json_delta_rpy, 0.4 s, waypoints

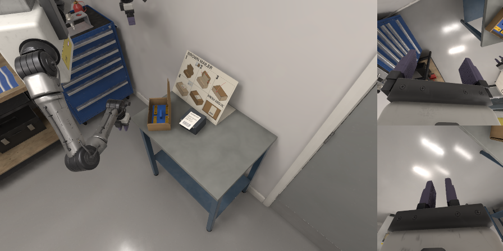R 234 -173 942, 0 0 -100, 94 -35 0, 24. L 400 378 1274, 0 0 -100, 0 -100 0, 94. Base. Camera 411 -1005 1949, 14 59 -79, 97 -25 -1

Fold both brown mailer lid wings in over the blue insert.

{"right": {"position": {"x": 53.2, "y": -19.8, "z": 62.2}, "rotation": {"roll": 12.7, "pitch": -3.8, "yaw": 1.8}, "grip": 0.28}, "left": {"position": {"x": 22.2, "y": -40.7, "z": -33.6}, "rotation": {"roll": -5.5, "pitch": -5.5, "yaw": -13.1}, "grip": 0.57}, "base": {"forward": -0.3, "left": -0.2, "turn_left": 0.0}}
